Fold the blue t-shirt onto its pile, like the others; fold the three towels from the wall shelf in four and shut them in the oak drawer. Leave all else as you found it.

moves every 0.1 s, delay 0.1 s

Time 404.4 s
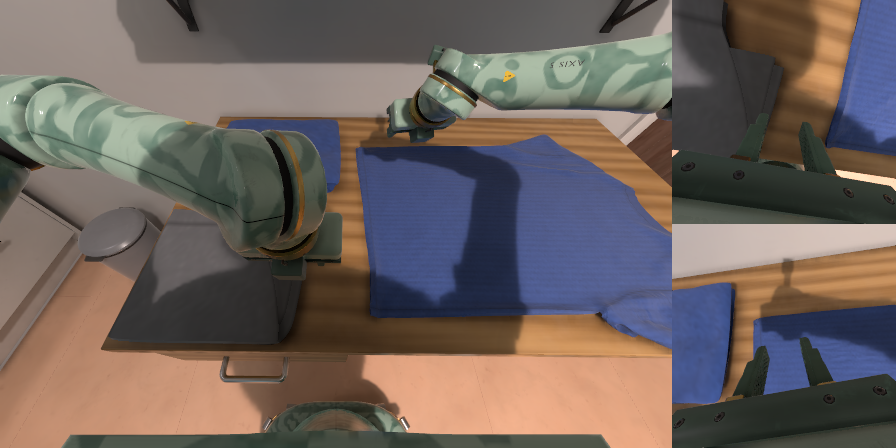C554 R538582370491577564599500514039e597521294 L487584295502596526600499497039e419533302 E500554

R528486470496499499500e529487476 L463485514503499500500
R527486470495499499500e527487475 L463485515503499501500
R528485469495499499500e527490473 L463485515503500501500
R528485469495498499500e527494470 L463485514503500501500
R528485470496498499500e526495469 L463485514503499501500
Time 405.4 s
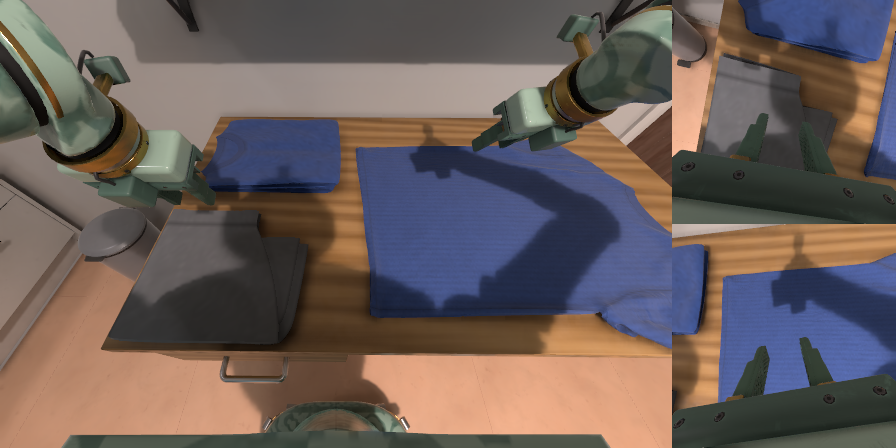C554 R568566338490585551598500519039e626515263 L446567312501593536600499499039e379532276 E500554

R526487472495499499500 L466486513503499500500
R516492482e510511482 L479491508
L493497503
hold
L500500500
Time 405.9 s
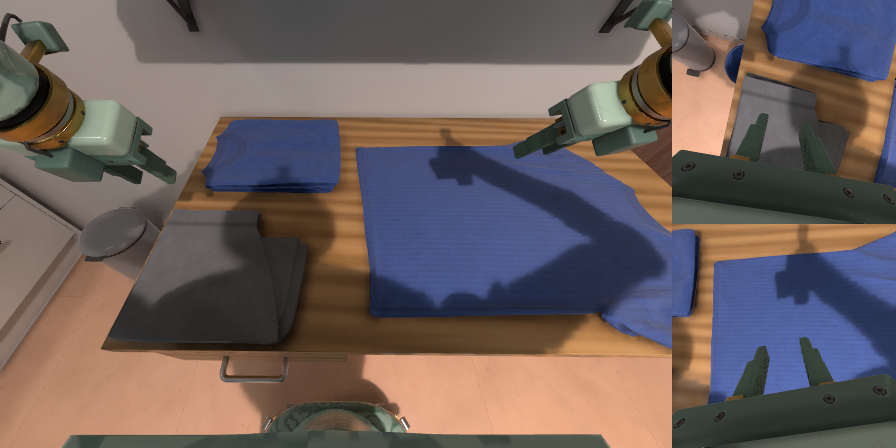C554 R577562329491587547598500520039e633519251 L434562316500592539600499500039e371533265 E500554

hold
B500496500
B499490500
R502500500 B498482500
B498475500
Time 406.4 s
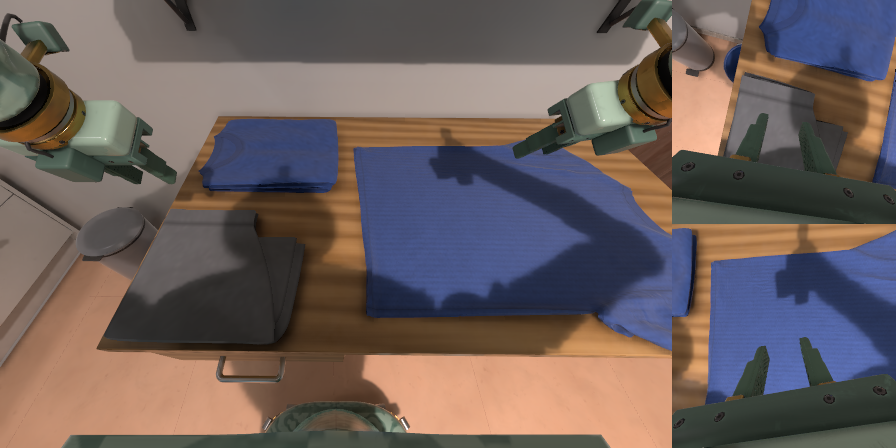C554 R577562329491588547598500520039e632519251 L434562316500592539600500500039e371533265 E500554

B497468500
B497462500
B496457500
B496452500
B495447500
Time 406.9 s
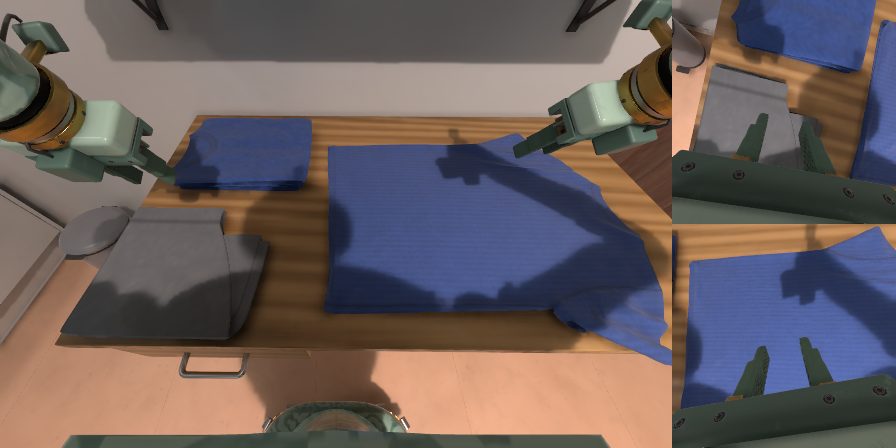C554 R577562329491588547598500520039e630519252 L434562316500592539600500500039e369533265 E500554

B495444500
B495442500
B495440500
B494439500
B494440500
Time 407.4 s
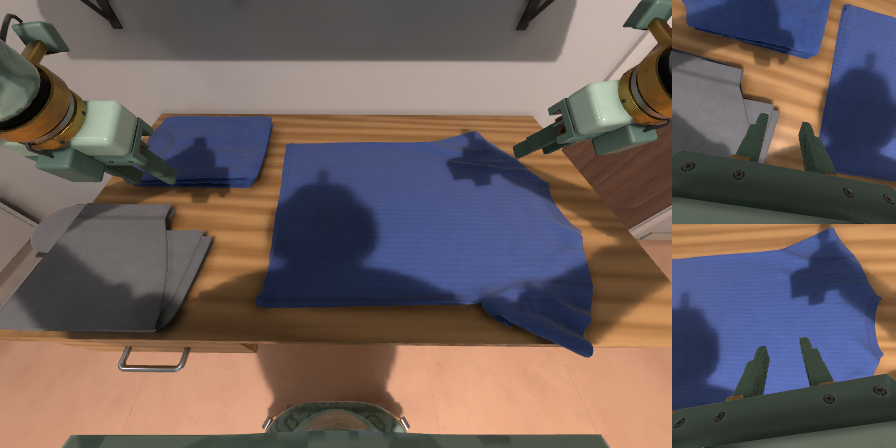C554 R577562329491588547598500520039e630519252 L434562316500592539600500500039e368533266 E500554

B495442500
B495444500
B496447500
B496451500
B496456500
